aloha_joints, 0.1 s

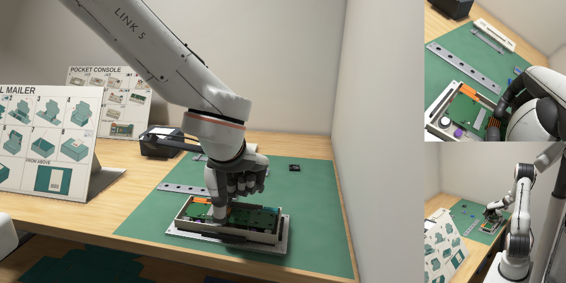R joints 74 30 109 -108 -51 80, 342 -476 834, 3 3 -100, 100 -9 3, 9, tips 24 45 155, 25 88 157, 9 63 93, -14 61 82, -31 58 74. Torso joints 495. Base. Camera -175 -573 1199, 91 21 -36, 21 -98 -4
[1.295, 0.518, 1.901, -1.889, -0.894, 1.402, 0.07, 0.024, 0.045, 0.155, 0.025, 0.088, 0.157, 0.009, 0.063, 0.093, -0.014, 0.061, 0.082, -0.031, 0.058, 0.074, 0.495, 0.000, 0.000, 0.000]

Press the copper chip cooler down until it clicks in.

[1.294, 0.516, 1.901, -1.891, -0.895, 1.405, 0.07, 0.024, 0.045, 0.155, 0.025, 0.088, 0.156, 0.009, 0.063, 0.101, -0.014, 0.057, 0.090, -0.030, 0.056, 0.080, 0.495, 0.000, 0.000, 0.000]
